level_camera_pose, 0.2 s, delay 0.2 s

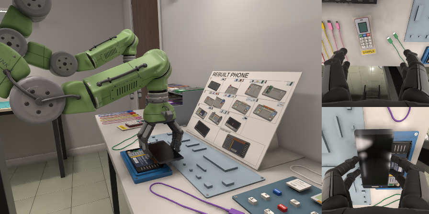R -12 253 608, 1 100 0, -93 1 -37, 73, tips 19 -46 147, 18 43 147, -18 43 147, -18 -46 147. L -145 130 997, 0 100 0, 36 0 -93, 126, tips 18 74 147, 18 -74 147, -18 -74 147, -18 74 147. Base. Camera 303, -1 19 98, 100 5 0
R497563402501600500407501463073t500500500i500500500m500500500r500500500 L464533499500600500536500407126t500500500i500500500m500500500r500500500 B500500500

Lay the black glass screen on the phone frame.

R484564403500600500408500462058t500504500i500496500m500495500r500506500 L464532499500600500536500407126
